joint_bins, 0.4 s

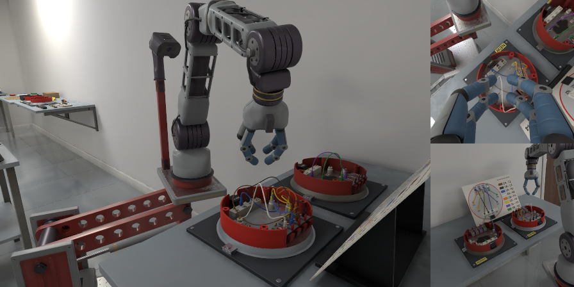R joints 91 25 85 8 94 -72, 346 -485 209, 15 39 -91, 94 -34 0, 16, tips 18 -16 147, 18 16 146, -18 14 147, -18 -15 146. Torso joints 285. Base. Camera 22 -1037 414, 34 90 -27, 93 -36 -2

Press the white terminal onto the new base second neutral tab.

128 135 144 128 105 125 32 128 128 128 128 128 128 128 128 128 128 128 128 128 128 128 128
